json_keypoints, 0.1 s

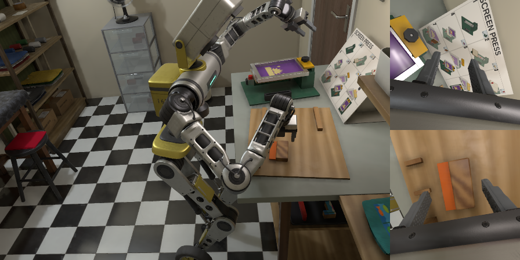R 370 -42 87, -5 35 -94, 99 13 0, 87. L 431 463 318, 63 39 -67, 77 -40 49, 49. Base. Camera 466 -1007 836, -34 74 -58, 94 32 -13
{"right": {"points": [375.3, -83.3, 199.6, 316.7, -48.9, 87.2, 422.6, -34.7, 87.0]}, "left": {"points": [354.8, 415.9, 398.8, 457.2, 448.9, 335.3, 403.9, 476.5, 301.2]}, "base": [0.0, 0.0, 0.000]}

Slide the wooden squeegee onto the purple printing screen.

{"right": {"points": [374.0, -91.1, 190.6, 316.3, -55.2, 78.2, 422.5, -43.7, 78.0]}, "base": [-0.1, 0.0, 0.000]}
